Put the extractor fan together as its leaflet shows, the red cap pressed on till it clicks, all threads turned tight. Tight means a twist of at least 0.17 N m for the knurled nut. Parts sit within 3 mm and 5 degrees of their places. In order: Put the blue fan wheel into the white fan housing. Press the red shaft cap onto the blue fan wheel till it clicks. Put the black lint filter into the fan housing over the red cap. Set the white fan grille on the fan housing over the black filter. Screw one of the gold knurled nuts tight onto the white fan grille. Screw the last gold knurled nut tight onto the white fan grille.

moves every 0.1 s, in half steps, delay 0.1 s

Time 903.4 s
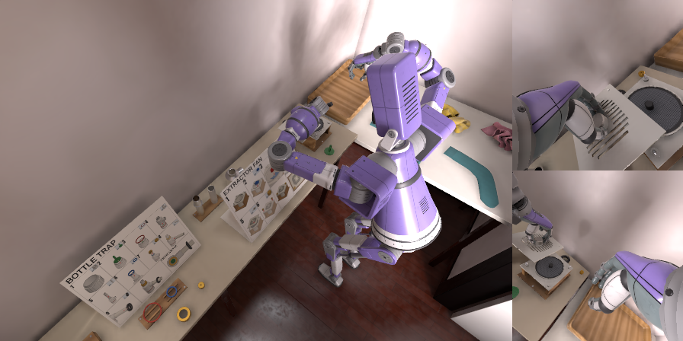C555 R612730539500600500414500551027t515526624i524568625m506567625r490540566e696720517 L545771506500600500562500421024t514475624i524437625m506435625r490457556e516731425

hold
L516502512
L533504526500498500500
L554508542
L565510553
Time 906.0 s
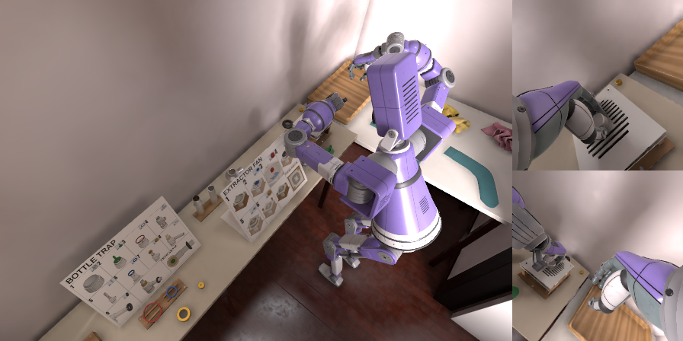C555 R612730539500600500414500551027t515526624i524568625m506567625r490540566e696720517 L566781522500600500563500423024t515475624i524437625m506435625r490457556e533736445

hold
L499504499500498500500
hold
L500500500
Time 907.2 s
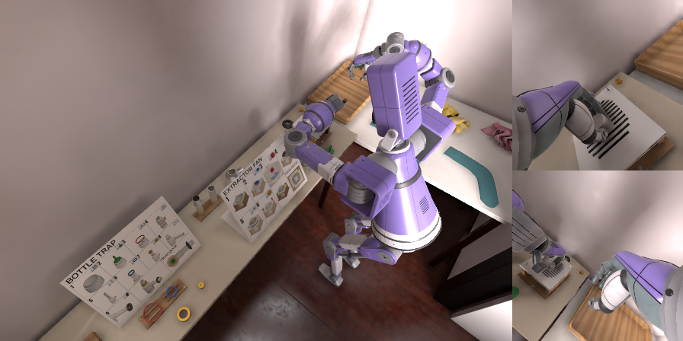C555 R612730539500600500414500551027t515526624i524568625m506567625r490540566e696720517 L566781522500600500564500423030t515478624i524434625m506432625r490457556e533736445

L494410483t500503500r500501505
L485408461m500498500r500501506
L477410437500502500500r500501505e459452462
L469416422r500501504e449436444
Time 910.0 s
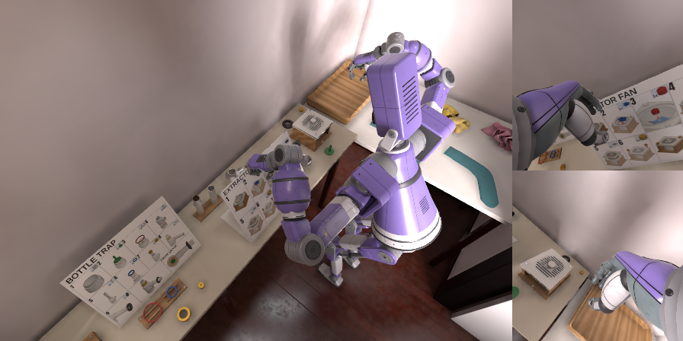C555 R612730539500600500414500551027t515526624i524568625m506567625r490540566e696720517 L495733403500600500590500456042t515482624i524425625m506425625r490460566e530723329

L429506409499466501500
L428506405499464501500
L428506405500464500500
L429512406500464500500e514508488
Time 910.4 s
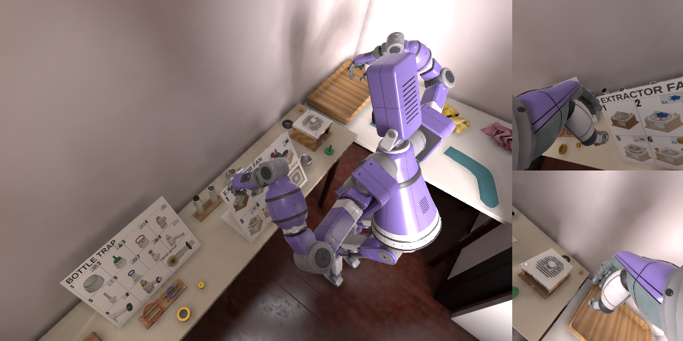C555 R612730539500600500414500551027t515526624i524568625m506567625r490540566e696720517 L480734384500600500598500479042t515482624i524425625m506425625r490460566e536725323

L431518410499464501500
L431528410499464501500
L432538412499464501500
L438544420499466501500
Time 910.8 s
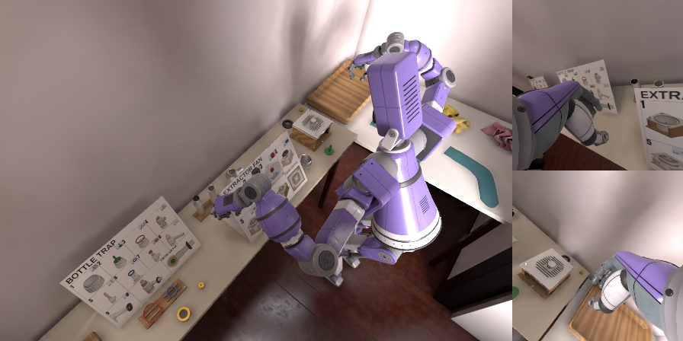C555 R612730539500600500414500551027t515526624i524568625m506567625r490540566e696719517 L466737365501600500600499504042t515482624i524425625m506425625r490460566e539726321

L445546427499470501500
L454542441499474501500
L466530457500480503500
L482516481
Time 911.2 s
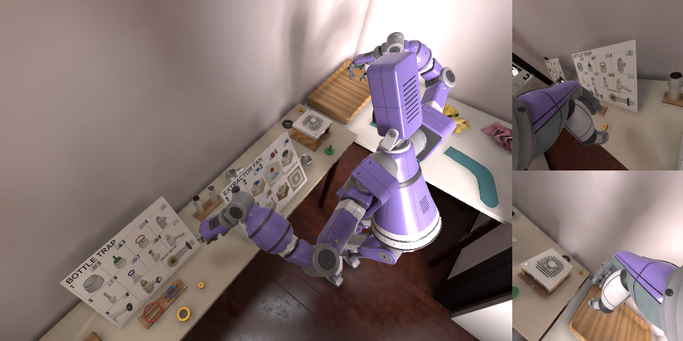C555 R612730539500600500414500551027t515526624i524568625m506567625r490540566e696719517 L455746349501600500597499526042t515482624i524425625m506425625r490460566e540725321

L494506495
hold
hold
L493516490500494500500t500497500i500502500m500503500e499508501
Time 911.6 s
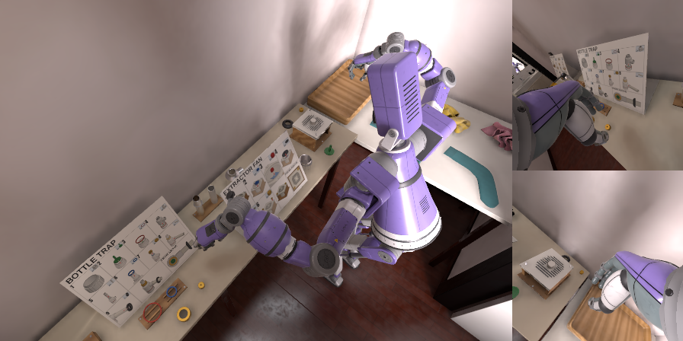C555 R612730539500600500414500551027t515526624i524568625m506567625r490540566e696719517 L453748346500600500595500530042t515482624i524425625m506425625r490460566e540725321

L485534478500486500500t501497500m500501500
L476556467500478500500t501492499i499504499m500503499r500500498
L472572457499472501500t500499500i500501500m500501500r500500501
L467586447497466500500t500496500i500502500m500503500r500500499
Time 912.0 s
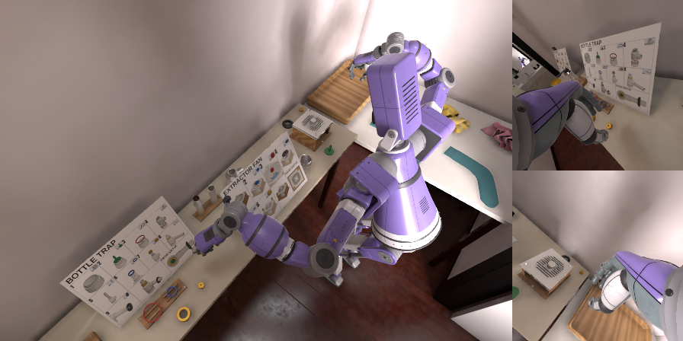C555 R612730539500600500414500551027t515526624i524568625m506567625r490540566e696720517 L450755342500600500593500538036t515479624i524428625m506427625r490460565e539726321

L466588443500464500500t500503501i500499501m500500501r500500501
L463592440500464500500i500499500
L463592443499466501500r500500501
L467588450499468501500t500501500
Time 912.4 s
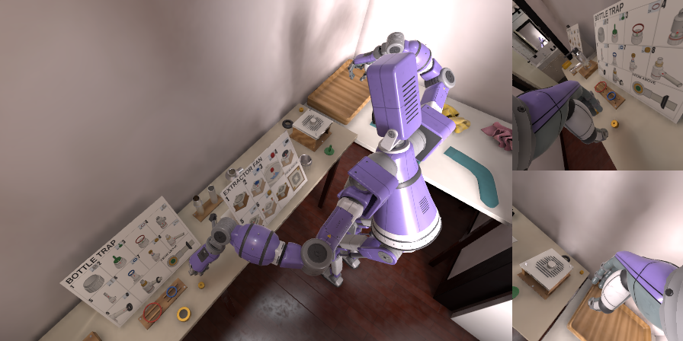C555 R612730539500600500414500551027t515526624i524568625m506567625r490540566e696720517 L443773331501600500580499559036t515478624i524428626m506428625r490460565e536726324

L473578458499474501500
L484562474499484501500
L493546490
L499524499
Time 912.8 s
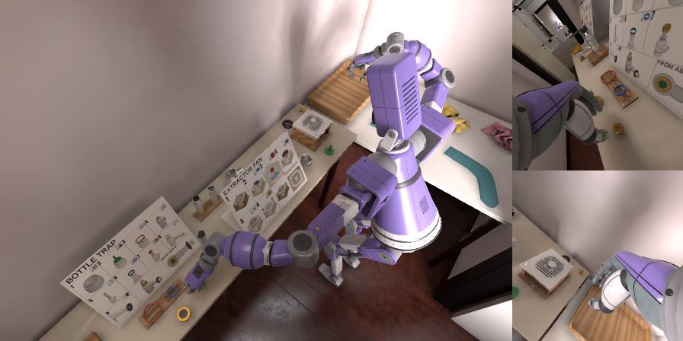C555 R612730539500600500414500551027t515526624i524568625m506567625r490540566e696720517 L437789322501600500568500573037t515479625i524427625m506428626r490460566e528726330

hold
hold
hold
L497516503
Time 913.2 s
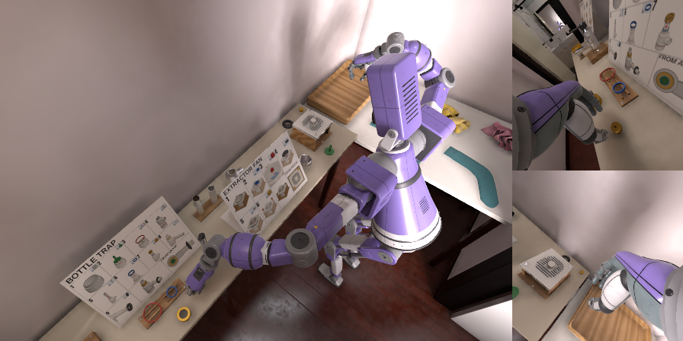C555 R612730539500600500414500551027t515526624i524568625m506567625r490540566e696720517 L437792322500600499568500573037t515479625i524427625m506428626r490460566e528727331

L495532506
L489546509501500501500
L489550509
L492546506
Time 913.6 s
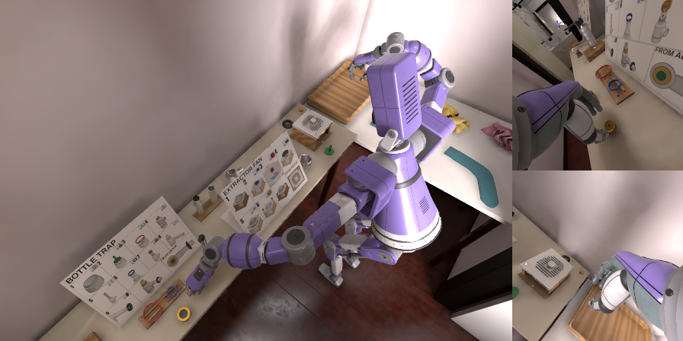C555 R612730539500600500414500551027t515526624i524568625m506567625r490540566e696720517 L436799323500600500568500573037t515479625i524427625m506428626r490460566e525727334

L497538503
L499528501
L500522500
L500514500
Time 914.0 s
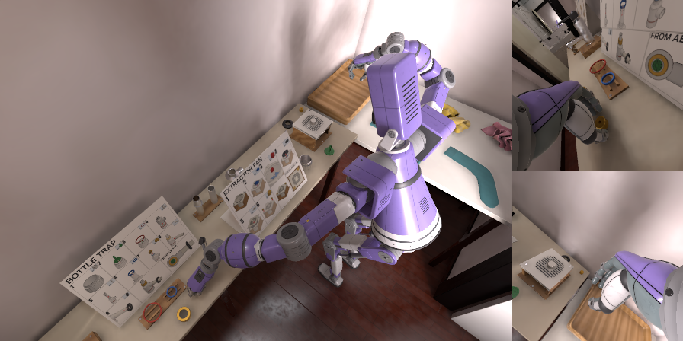C555 R612730539500600500414500551027t515526624i524568625m506567625r490540566e696720517 L435806324500600500568500573037t515479625i524427625m506428626r490460566e522729337

hold
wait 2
Lt500494500i500504500m500506500
hold
Li500504500m500506500
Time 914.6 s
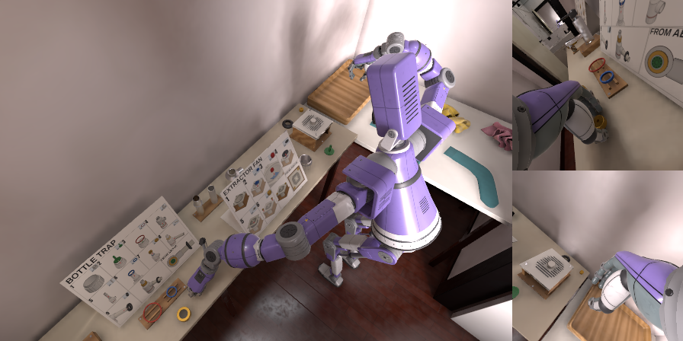C555 R612730539500600500414500551027t515526624i524568625m506567625r490540566e696720517 L435808324500600500568500573035t515478625i524428625m506429626r490460566e522729338

Lt500495500i500504500m500506500
Lt500495500i500504500m500506500
Lt500495500i500504500m500506500
Lt500500499i500504500m500501499
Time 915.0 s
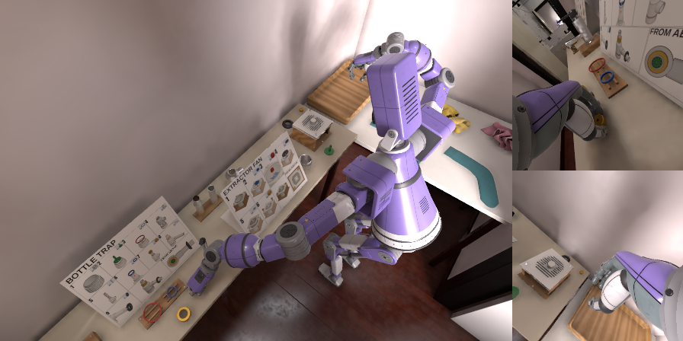C555 R612730539500600500414500551027t515526624i524568625m506567625r490540566e696720517 L435808324500600500568500573022t515472625i524434625m506436626r490460566e522729338

Li500504500
Li500504500
Li500505500
Lt500497500i500501500m500501500
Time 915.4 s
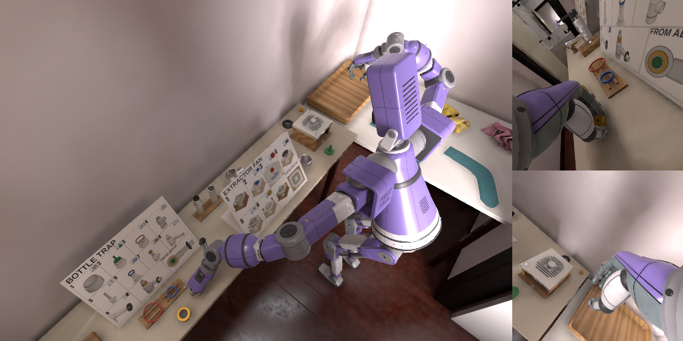C555 R612730539500600500414500551027t515526624i524568625m506567625r490540566e696720517 L435808324500600500568500573021t515473624i524438625m506437625r490460566e522729338

Lt500492499i499501499m500503499r500500498
Lr500500497
Li499502499m500504499
Lt500493498i500504499r500500497
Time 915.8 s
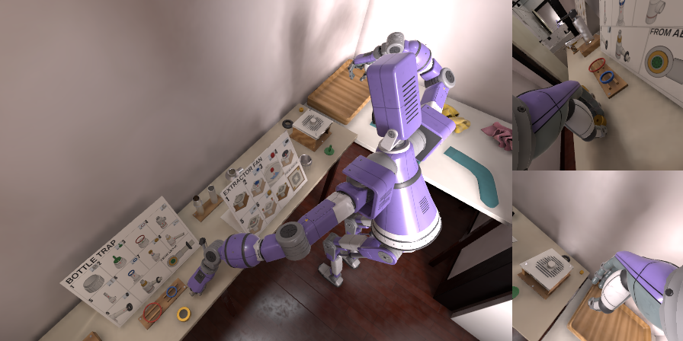C555 R612730539500600500414500551027t515526624i524568625m506567625r490540566e696720517 L435808324500600500568500573019t515472624i523438625m506437625r490460564e522729338

Lm500504498r500500497
hold
Li499503499r500499497
hold
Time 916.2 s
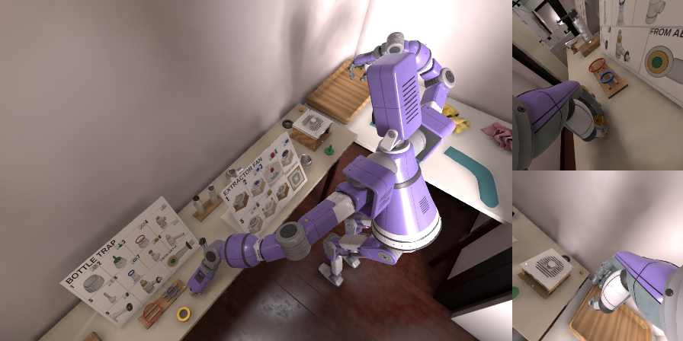C555 R612730539500600500414500551027t515526624i524568625m506567625r490540566e696720517 L435808324500600500568500573018t515472624i524439625m506437625r490460561e522729338

L500488500
L500468500r500499498
L504444507500504500500
L513424518501510499500e534488461
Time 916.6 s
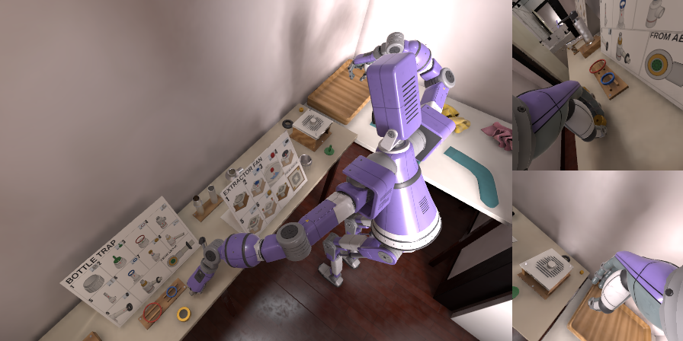C555 R612730539500600500414500551027t515526624i524568625m506567625r490540566e696720517 L435805324500600500568500573019t515472624i523439625m506437625r490458558e523729337

L525412535501520499500e546492448
L535408547500528500500t501492498r500499499e556496446
L541406555500532500500t501491498i500504499m499505499e555496453
L544408558500534500500t501490497m499505498e547502462
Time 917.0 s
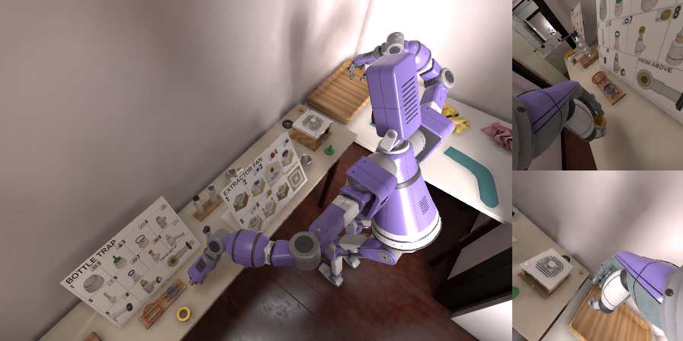C555 R612730539500600500414500551027t515526624i524568625m506567625r490540566e696720517 L440788330500600500577500564018t515472624i523439625m506437625r490457557e532727327

L544410558500536497500i499504499e536500473
L544408561501536499500t501489498i499505499m500506498e532498478
L544410561500536497500e522498485
L543408559501534499500e514500491
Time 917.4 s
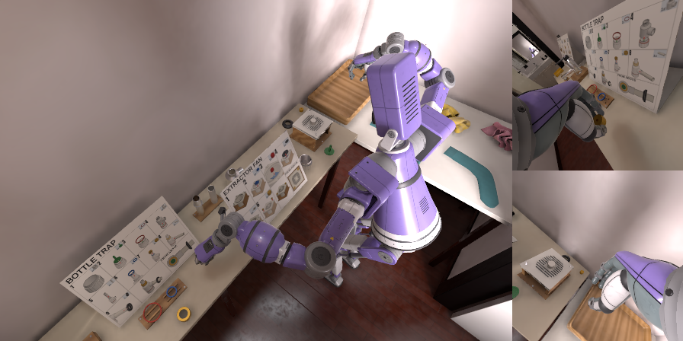C555 R612730539500600500414500551027t515526624i524568625m506567625r490540566e696720517 L449769342499600500590501544018t516471624i524439625m506437625r490457556e540727321

L544410564500536497500
L549414568500538497500
L553422572501538499500
L556434577501538499500
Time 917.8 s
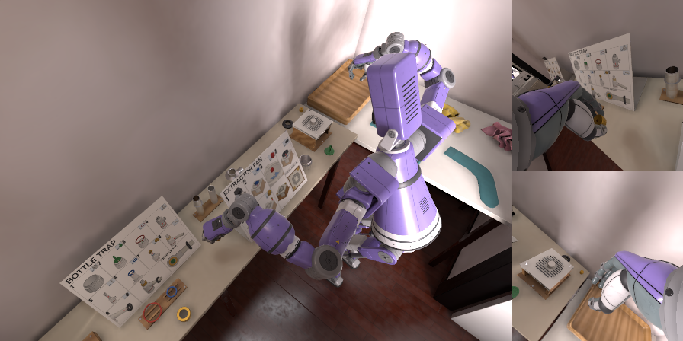C555 R612730539500600500414500551027t515526624i524568625m506567625r490540566e696720517 L458750355499600499598501520017t516471624i524439625m506437625r490457556e542726320

L559444583501538499500e486502509
L565454588500540497500e481506512
L568468591500540497500
L571480597501540499500
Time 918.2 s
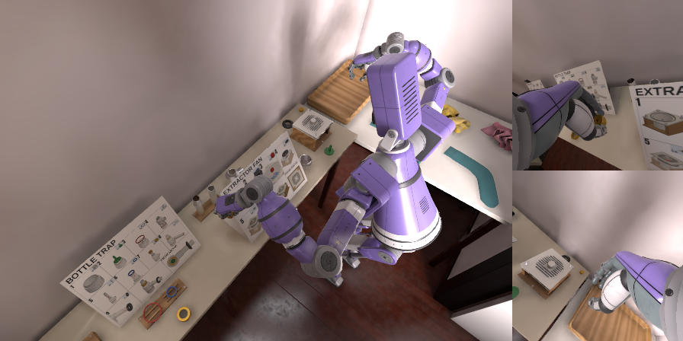C555 R612730539500600500414500551027t515526624i524568625m506567625r490540566e696720517 L470738371499600500600501494017t516471624i524439625m506437625r490457556e540726321

L572492598500540497500
L571494597500538497500
L570498595500536497500
L572498598501538499500t500489497i499505498e464496529
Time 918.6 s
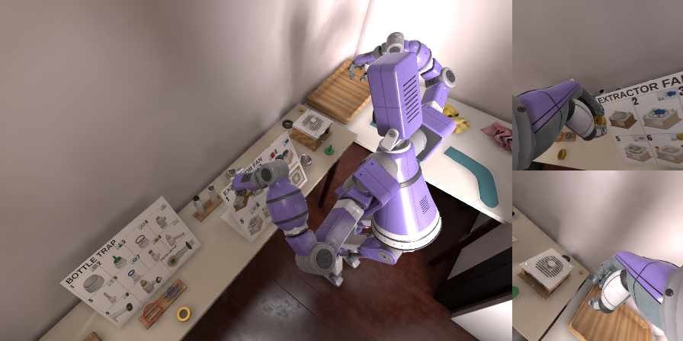C555 R612730539500600500414500551027t515526624i524568625m506567625r490540566e696719517 L484735390499600499594500467017t516471624i524439625m506437625r490457556e536725323

L571498597501536499500
L570498595501532499500
L571498597501528499500
L572498595500524497500
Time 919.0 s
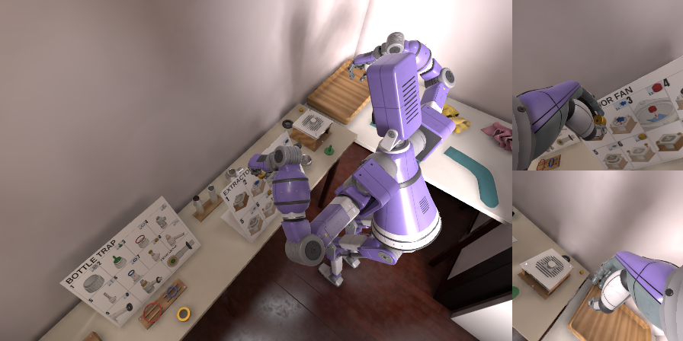C555 R612730539500600500414500551027t515526624i524568625m506567625r490540566e696720517 L499735409499600499584501445017t515471624i524440625m506437625r490457556e528723331

L569498593500520497500
L568498594501514499500
L571500597501510499500e447472604
L571500594e453468609
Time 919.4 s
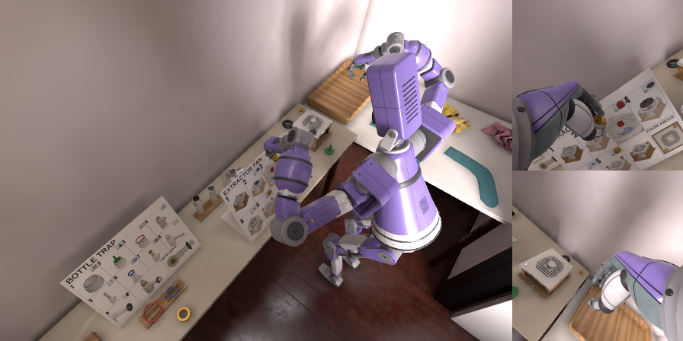C555 R612730539500600500414500551027t515526624i524568625m506567625r490540566e696720517 L513734429500600499575500434017t515471624i524440625m506437625r490457556e516719347

L570498595e460464622
L570498595501502499500
L568502594
L571508594e499464630
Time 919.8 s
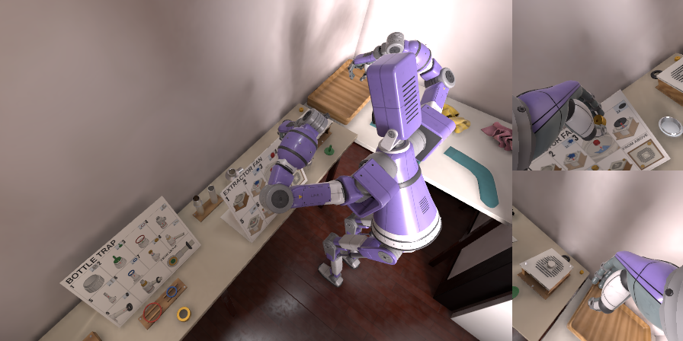C555 R612730539500600500414500551027t515526624i524568625m506567625r490540566e696720517 L528734448500600500573500432017t515471624i524440625m506437625r490457556e508712371

L569518593e512458621
L568528591501498501500e521462615
L565540586501496501500e526468607
L563554581501494501500e532482607
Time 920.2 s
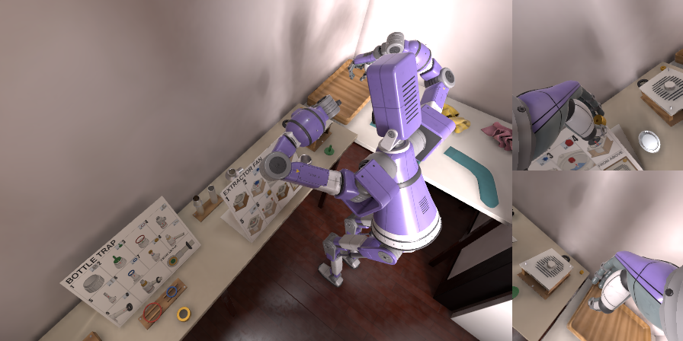C555 R612730539500600500414500551027t515526624i524568625m506567625r490540566e696720517 L542737468500600499573499432017t515471624i524440625m506437625r490457556e509704397

L558564576501494499500e534500601
L555574570501492499500e534520598
L552582565501492499500
L550586561501492501500
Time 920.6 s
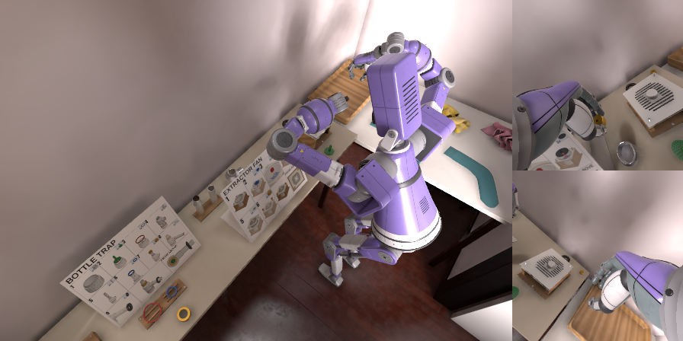C555 R612730539500600500414500551027t515526624i524568625m506567625r490540566e696720517 L554750484500600499577499436017t515471624i524440625m506437625r490457556e516703418

L546584557501492501500
L540582551501492499500
L528572537501494499500
L513558518e519528526
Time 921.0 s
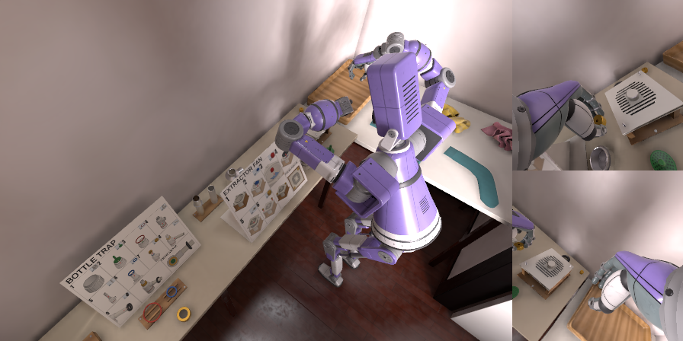C555 R612730539500600500414500551027t515526624i524568625m506567625r490540566e696720517 L564768496500600499580500441017t515471624i524440625m506437625r490457556e524713435

L506538505
hold
Lt499491497i499503499
Lt499493498i499502500m500505498
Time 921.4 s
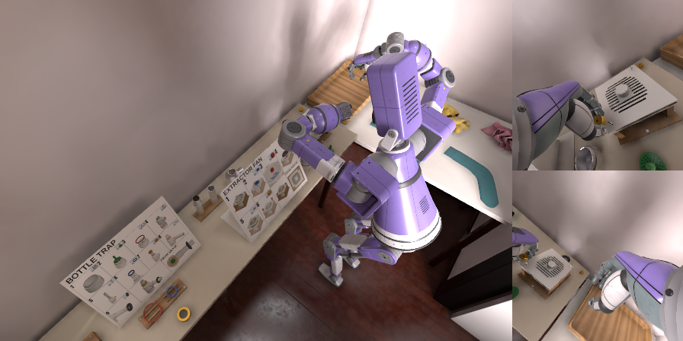C555 R612730539500600500414500551027t515526624i524568625m506567625r490540566e696720517 L566776498500600500581500442017t515471624i524440625m506437625r490457556e526717439

hold
Le500492500
Li500503499e503474500
L500500500e511458502
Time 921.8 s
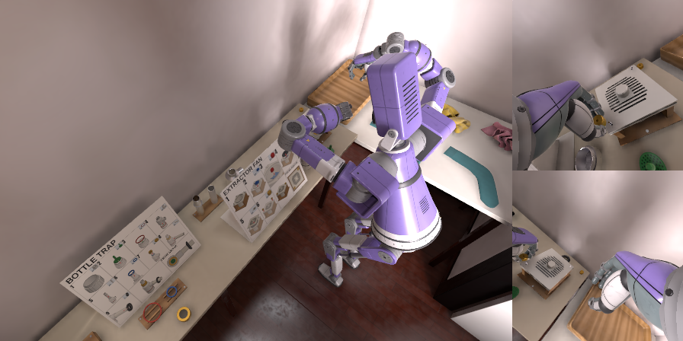C555 R612730539500600500414500551027t515526624i524568625m506567625r490540566e696720517 L566776498500600500581500442018t515471624i523439626m506437625r490457556e526716439

Le508464500
L497500500500498500500
hold
L500500500
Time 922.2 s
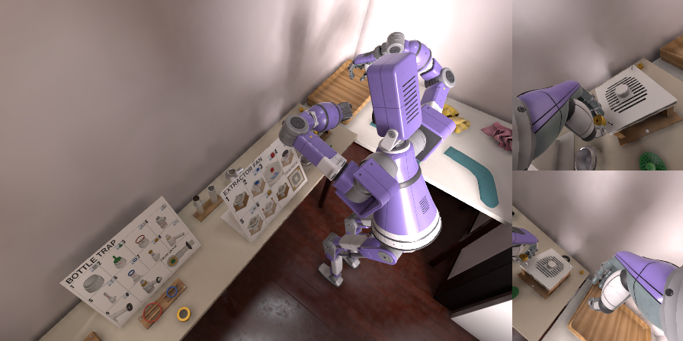C555 R612730539500600500414500551027t515526624i524568625m506567625r490540566e696720517 L566776498500600500581500442018t515471624i524440625m506437625r490457556e528711439

hold
hold
L506506508
L510512515
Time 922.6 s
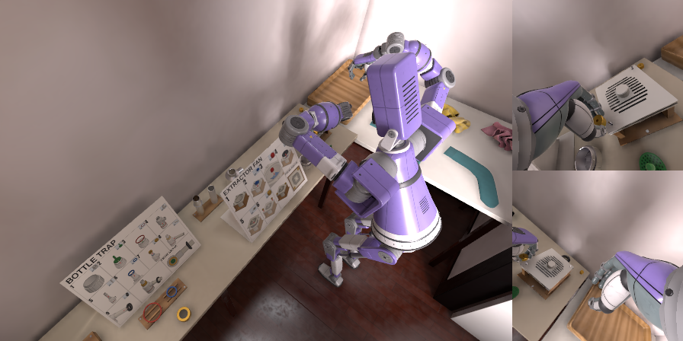C555 R612730539500600500414500551027t515526624i524568625m506567625r490540566e696720517 L566776498500600500582500442018t515471624i524440625m506437625r490457556e528711439

L512516514t501492498
L506516508
L503516503
L500514500
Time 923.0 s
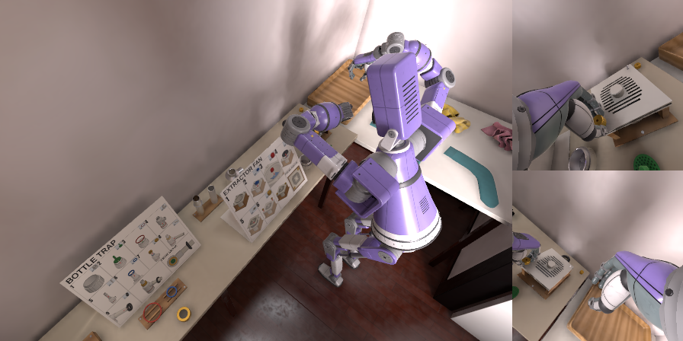C555 R612730539500600500414500551027t515526624i524568625m506567625r490540566e696720517 L568779501500600500582500442018t515471624i524439625m506437625r490457556e530713441

L500514500
L500514500
hold
hold
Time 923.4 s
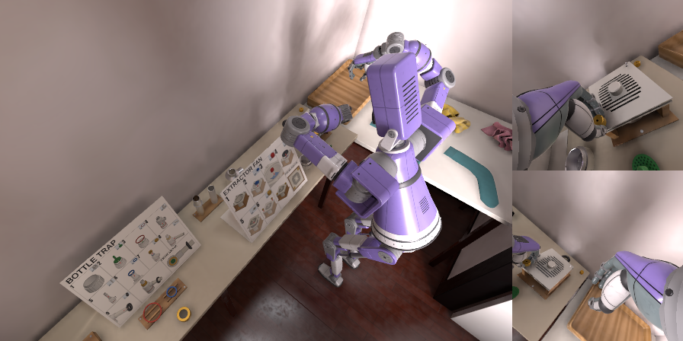C555 R612730539500600500414500551027t515526624i524568625m506567625r490540566e696720517 L568782501500600500582500442018t515471624i524439625m506437625r490457556e530715442

hold
Lt501491498i499504499m500506498
L500500500500504500500t501490498
L500500500500524500500e488490486
L501500499500546500500
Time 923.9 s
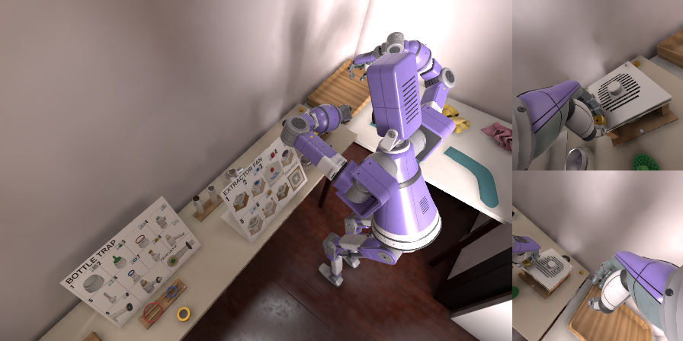C555 R612730539500600500414500551027t515526624i524568625m506567625r490540566e696720517 L568782501500600500580500440018t515471624i524439625m506437626r490457556e530715442

L501500499500570500500
L503500500500588500500e448494438
L501500499501600499500
L501500499501606499500t500488496i499505498m500507497e455488431
